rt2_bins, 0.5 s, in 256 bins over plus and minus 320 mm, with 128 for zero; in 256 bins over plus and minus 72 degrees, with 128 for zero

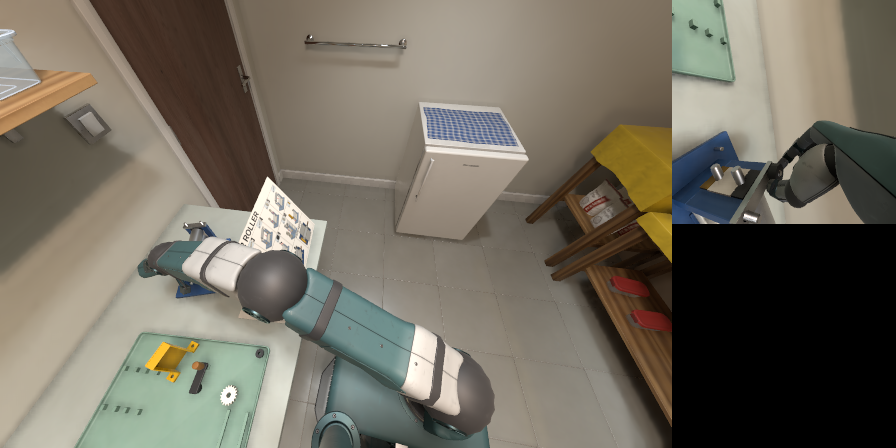R 213 765 159, 49 23 -84, -43 90 0, 8, tips 15 31 124, 16 64 125, 7 44 72. Base. Camera 13 189 803, 59 13 -80, 21 -98 0

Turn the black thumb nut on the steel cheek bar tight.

0 128 128 128 122 142 114 255 129 131 126 129 125 126 128 128 126 128 128 128
